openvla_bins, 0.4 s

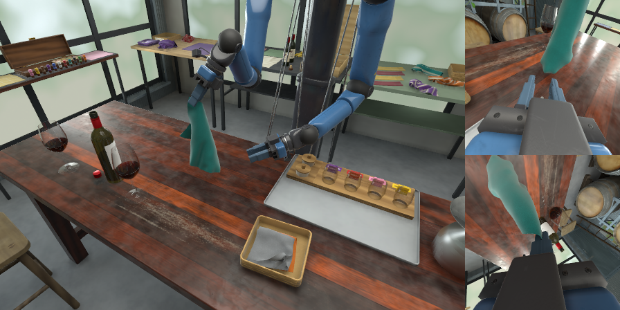R -131 -180 878, -55 75 36, -32 20 -93, 2. L 72 1 979, -94 34 8, -14 -58 80, 31. Base. Camera 724, -1 -81 -59

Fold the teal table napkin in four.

125 126 131 157 121 142 12 128 128 128 128 128 128 85 128 128 128
